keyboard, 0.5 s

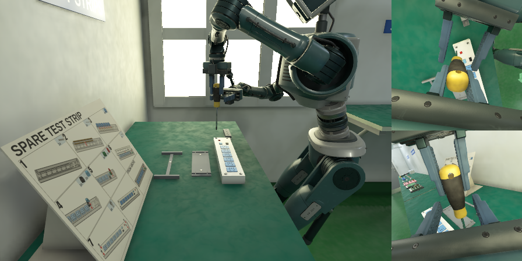R 99 194 1090, -58 6 -82, -82 1 58, 58. L 88 162 1077, 1 100 0, 84 -1 -54, 32. Base. Camera 402, 0 30 96, 100 0 0

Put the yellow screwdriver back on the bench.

R> a6 s9 x49 L> x32
